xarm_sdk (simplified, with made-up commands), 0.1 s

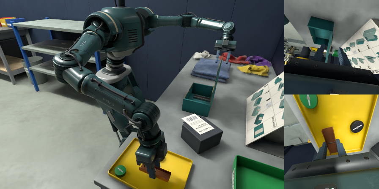R 472 -542 856, 15 0 -99, -2 100 0, 30. L 581 185 1011, 3 -64 -77, 100 0 3, 44. Base. Camera 594 -869 1341, -39 77 -50, 89 45 0
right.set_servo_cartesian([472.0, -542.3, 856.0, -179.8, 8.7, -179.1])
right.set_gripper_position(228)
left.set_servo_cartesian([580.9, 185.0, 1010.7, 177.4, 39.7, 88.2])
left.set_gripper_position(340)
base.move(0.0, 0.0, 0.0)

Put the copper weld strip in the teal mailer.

right.set_servo_cartesian([472.9, -536.3, 867.4, -179.7, 8.6, -179.1])
right.set_gripper_position(113)
left.set_servo_cartesian([581.0, 185.0, 1010.5, 177.4, 39.7, 88.2])
